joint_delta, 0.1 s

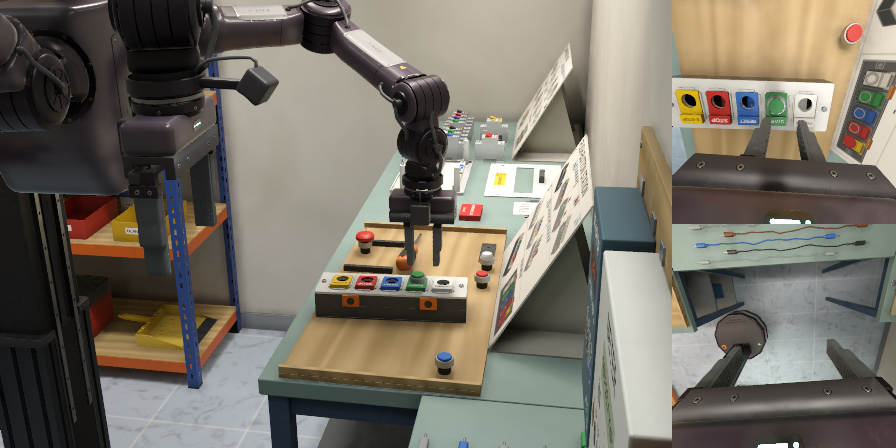R joints 3 138 -7 102 -75 46 104, 381 -487 426, 0 0 -100, 0 -100 0, 110. L joints 90 36 -110 83 -70 2 46, 529 203 118, 0 1 -100, 100 -3 0, 34. Torso joints 858. Base. Camera 679 -1179 711, -20 91 -35, 98 20 -4

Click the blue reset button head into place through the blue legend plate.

R499501502501500500502500 L500500499498500501498500 B503526453
